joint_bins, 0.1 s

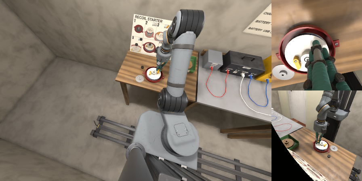R joints -29 17 38 106 -11 42 -29, 559 155 867, 0 0 -100, 51 -86 0, 15. Torso joints 749. Base. Camera -2 187 1560, 41 12 -90, 29 -96 0

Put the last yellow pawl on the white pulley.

128 128 130 128 129 126 129 24 128 128 128 128
